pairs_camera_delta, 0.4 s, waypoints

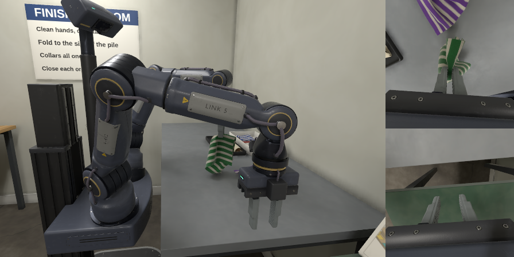R 154 202 448, -2 97 22, 99 -2 15, 36. L 119 23 857, 4 93 36, -37 34 -86, 9. Base. Camera 401, 1 -97 -22

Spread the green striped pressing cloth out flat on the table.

R: position x=+0 y=+0 z=+0 rotation rx=-0.1 ry=+0.0 rz=+0.0 | L: position x=-38 y=-46 z=-18 rotation rx=-2.9 ry=-10.9 rz=-1.5 grip=-2 | base forward=+0 left=+0 turn_left=+0.0
